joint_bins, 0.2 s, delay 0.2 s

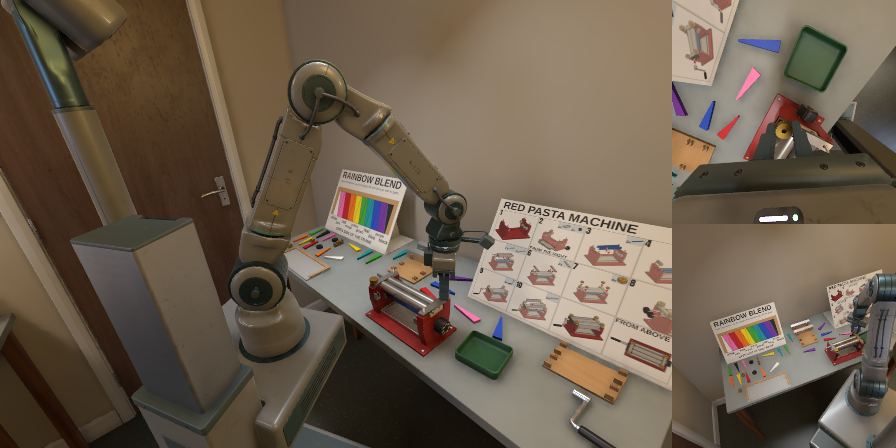R joints 61 21 4 121 -3 38 -149, 286 -351 905, 0 0 -100, -100 -7 0, 22. Torso joints 492. Base. Camera -367 -414 1371, 82 42 -38, 40 -91 -13

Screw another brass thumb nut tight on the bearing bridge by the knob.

112 128 109 128 140 128 203 0 128 128 128 128
